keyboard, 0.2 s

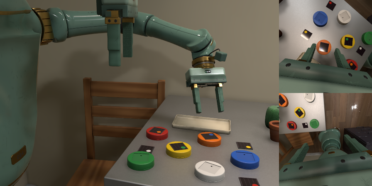R -35 71 541, 0 100 0, -15 0 -99, 110. L 208 256 756, 7 87 -49, -99 0 -15, 58. Camera 357, 0 27 96, 100 0 0

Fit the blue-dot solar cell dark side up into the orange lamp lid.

L> a1 r22 w7 z22
